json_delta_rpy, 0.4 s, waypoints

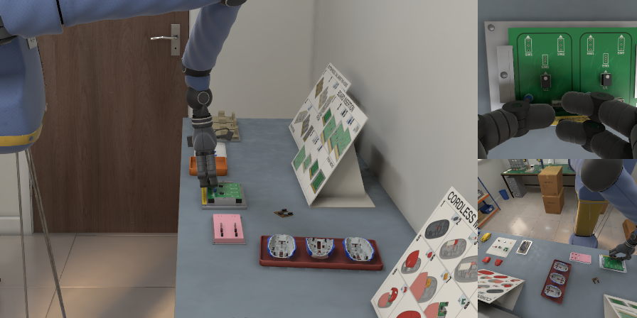R 631 138 813, 13 -8 -99, -19 -98 5, 3, tips 0 -14 159, 15 13 161, -15 9 159. Base. Camera 327 -2058 1554, 17 94 -29, 99 -17 2

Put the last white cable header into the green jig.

{"arm": {"position": {"x": 0.0, "y": 0.0, "z": -2.4}, "rotation": {"roll": -0.3, "pitch": 0.4, "yaw": 0.0}, "grip": 0.00, "thumb": {"thumb_x": 0.0, "thumb_y": 2.1, "thumb_z": -1.2}, "index": {"index_x": 0.0, "index_y": -3.1, "index_z": -1.4}, "middle": {"middle_x": 0.0, "middle_y": 0.7, "middle_z": -0.1}}}
